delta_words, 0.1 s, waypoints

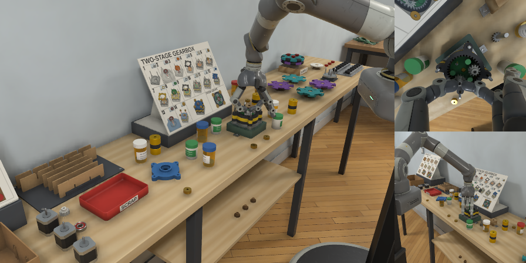R 214 554 1330, -4 100 -1, 98 4 21, 6, tips 0 -16 158, 30 106 172, 0 13 160, -30 97 176. Base. Camera 647, 1 44 90, 100 -1 0

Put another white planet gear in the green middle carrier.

R left 1 down 5 cw 1 close 5t500504498i500502499m500495497r500500500 B500500500
